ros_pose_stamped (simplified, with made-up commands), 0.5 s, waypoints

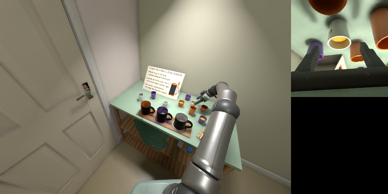R 672 -341 88, 31 40 -86, -79 61 0, 80. Camera 18 147 669, 78 -2 -62, -3 -100 0
pose: {position: {x: 0.6724, y: -0.3406, z: 0.0881}, orientation: {x: -0.424, y: 0.867, z: 0.114, w: 0.235}}
gripper: {position: 0.0801}

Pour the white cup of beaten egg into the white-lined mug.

pose: {position: {x: 0.6861, y: -0.3252, z: 0.0336}, orientation: {x: -0.424, y: 0.869, z: 0.112, w: 0.229}}
